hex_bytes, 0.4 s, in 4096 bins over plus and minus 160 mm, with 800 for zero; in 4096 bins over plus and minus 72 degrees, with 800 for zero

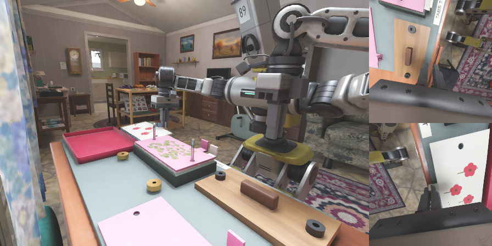R -82 201 775, -5 100 -4, -79 -6 -61, 4. L 196 112 387, 0 100 0, 79 0 61, 12. Base. Camera 255, 1 24 97, 100 -2 0

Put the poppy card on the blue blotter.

7FF8108468568007F9D38800800800800800800E2F800800800
